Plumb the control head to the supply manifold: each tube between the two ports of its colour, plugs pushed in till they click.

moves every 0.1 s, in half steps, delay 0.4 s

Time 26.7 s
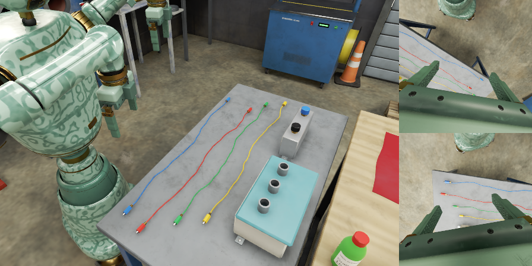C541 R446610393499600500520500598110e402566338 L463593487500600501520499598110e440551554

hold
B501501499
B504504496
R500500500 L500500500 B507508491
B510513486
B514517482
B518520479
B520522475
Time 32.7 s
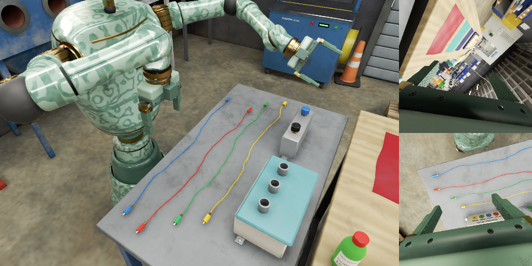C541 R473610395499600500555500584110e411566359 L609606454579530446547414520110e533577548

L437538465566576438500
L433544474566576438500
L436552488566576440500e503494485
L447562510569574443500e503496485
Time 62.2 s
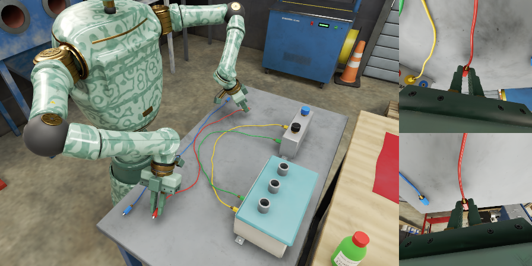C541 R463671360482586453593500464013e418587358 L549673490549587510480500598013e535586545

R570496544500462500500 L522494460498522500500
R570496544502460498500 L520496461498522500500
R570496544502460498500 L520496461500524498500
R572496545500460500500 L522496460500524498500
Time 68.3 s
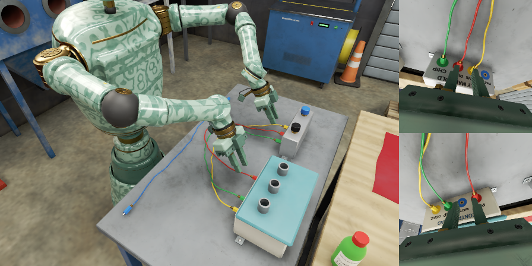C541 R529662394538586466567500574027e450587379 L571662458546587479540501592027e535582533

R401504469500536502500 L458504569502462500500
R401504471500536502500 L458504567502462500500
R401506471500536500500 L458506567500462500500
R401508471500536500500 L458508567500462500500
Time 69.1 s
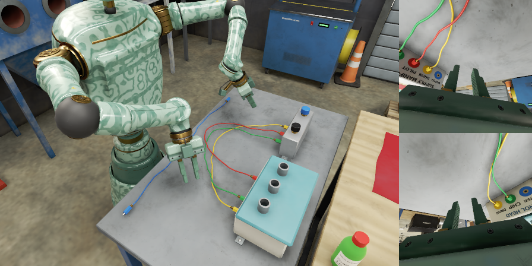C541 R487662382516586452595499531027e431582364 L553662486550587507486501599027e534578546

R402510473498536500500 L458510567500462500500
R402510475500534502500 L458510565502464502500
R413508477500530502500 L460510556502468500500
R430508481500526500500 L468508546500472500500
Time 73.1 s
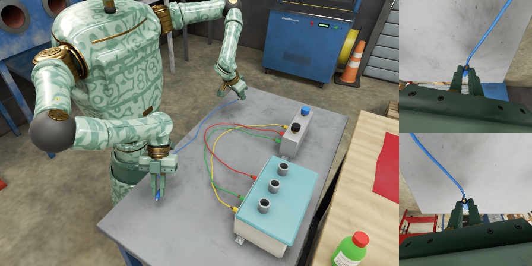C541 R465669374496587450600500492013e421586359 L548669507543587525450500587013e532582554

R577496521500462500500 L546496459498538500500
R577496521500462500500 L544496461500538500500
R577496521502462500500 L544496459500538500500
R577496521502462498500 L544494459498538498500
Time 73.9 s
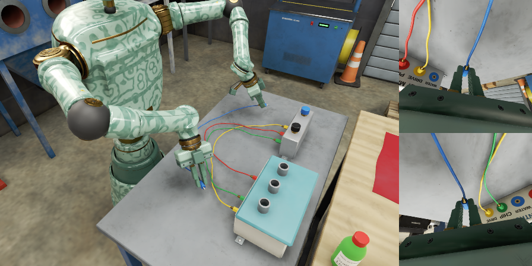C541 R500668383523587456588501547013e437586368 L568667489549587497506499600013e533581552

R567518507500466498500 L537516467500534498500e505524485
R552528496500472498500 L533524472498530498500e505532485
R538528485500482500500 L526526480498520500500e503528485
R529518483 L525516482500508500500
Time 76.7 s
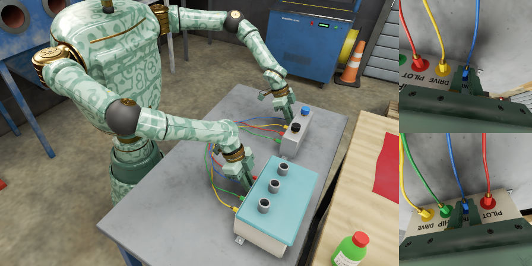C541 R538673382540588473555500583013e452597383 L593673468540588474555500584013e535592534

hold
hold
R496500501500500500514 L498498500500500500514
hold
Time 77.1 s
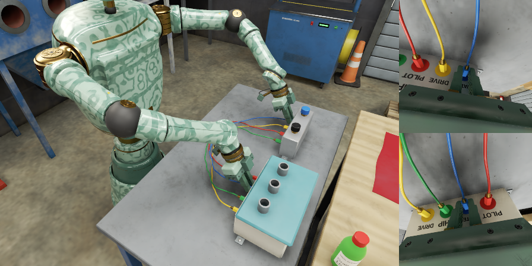C541 R538674382541587472555500583013e451596381 L593673468541587473555500584013e536591536

R498498500
hold
R498494502 L497496503
R489480507 L489480507
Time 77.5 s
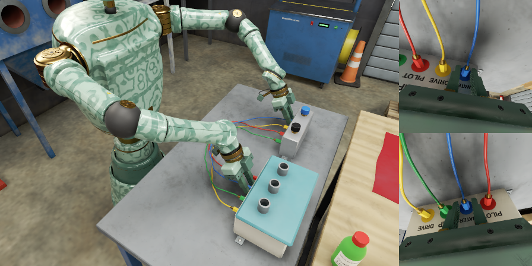C541 R537674382542586472555500584027e450596381 L593673468542587473555500584022e536591537

R478460513 L478460513
R464444521 L466444522
R453436529 L453436529
R448438532e471454472 L446438535
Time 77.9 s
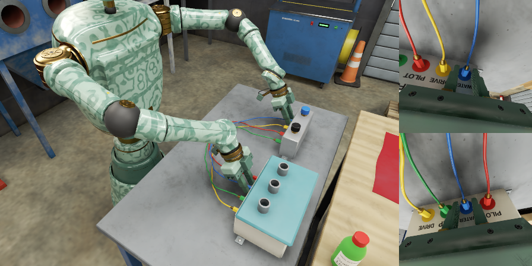C541 R537673383542586472555500583027e450596381 L592673468542587473555500584027e535590537

R443444536 L443444538
R446456533 L446456533
R453464529 L453466529
R464476523 L464478523
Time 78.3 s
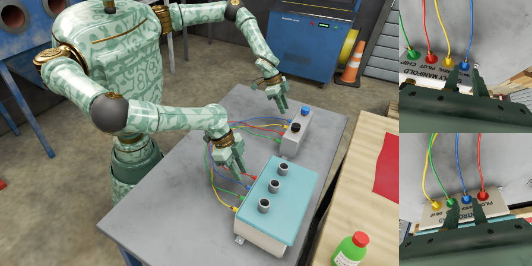C541 R529661388542586472555500584027e446587376 L585660473542587473555500584027e534583546

R475484516 L475484516
hold
R497496503
L498500500
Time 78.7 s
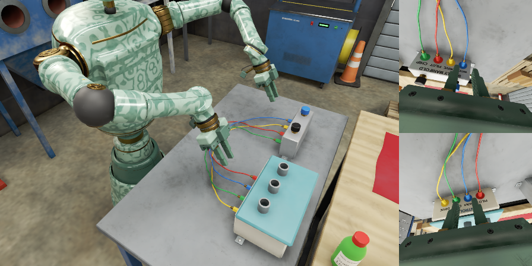C541 R519653394542586472555500584027e441579371 L575652480542586473555500584027e531577559

hold
hold
R498500500
hold
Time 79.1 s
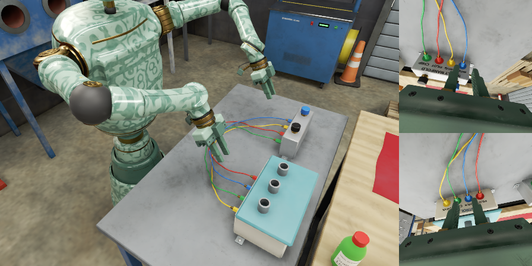C541 R516651396542586472555500583027e439577371 L572650482542587473555500584027e529576562

hold
hold
hold
hold
hold
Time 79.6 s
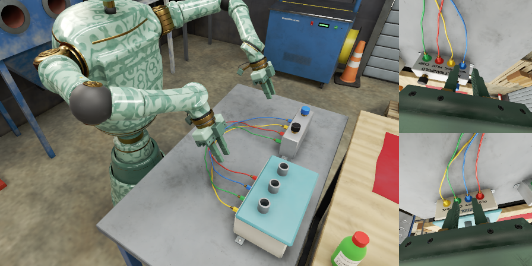C541 R516651396542586472555500583027e439577371 L572650482542587473555500584027e529576562

hold
hold
hold
hold
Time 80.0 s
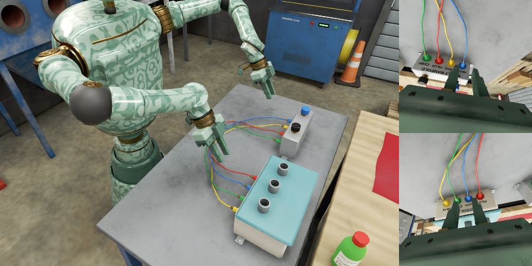C541 R516651396542586472555500583027e439577371 L572650482542587473555500584027e529576562

hold
hold
hold
hold
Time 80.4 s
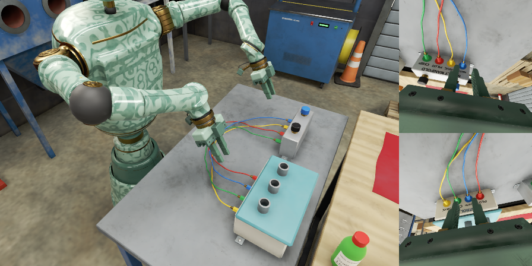C541 R516651396542586472555500583027e439577371 L572650482542587473555500584027e529576562

done
